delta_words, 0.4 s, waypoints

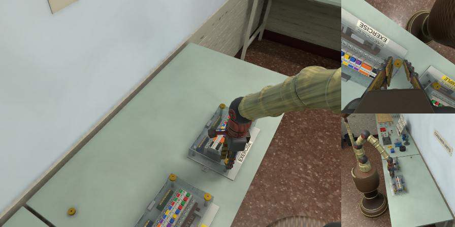R 218 889 570, 0 100 0, 5 0 -100, 33. Base. Camera 975, 0 74 67, 100 0 0

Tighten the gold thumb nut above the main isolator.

R left 1 ccw 52 B500500500
